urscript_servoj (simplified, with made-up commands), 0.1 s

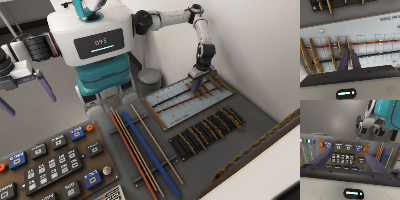R joints 116 79 -77 131 -59 114 -120, 269 -316 1052, 0 0 -100, 0 100 0, 128. L joints 54 88 -62 118 -95 83 32, 348 423 838, 1 0 -100, 4 -100 0, 13. Torso joints 314. Base. Camera 799 -117 1535, -56 30 -77, 47 88 1
right: servoj([2.0184, 1.3704, -1.3382, 2.2900, -1.0244, 1.9931, -2.0907])
right: rq_move(0)
left: servoj([0.9443, 1.5440, -1.0784, 2.0517, -1.6498, 1.4550, 0.5499])
left: rq_move(228)
set_torso([0.314])
set_base([0.000, 0.000, 0.0000])

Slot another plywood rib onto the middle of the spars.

right: servoj([2.0173, 1.3693, -1.3391, 2.2883, -1.0260, 1.9927, -2.0917])
left: servoj([0.9878, 1.4615, -1.0364, 2.0158, -1.6473, 1.5512, 0.5801])
set_base([0.000, 0.000, -0.0001])
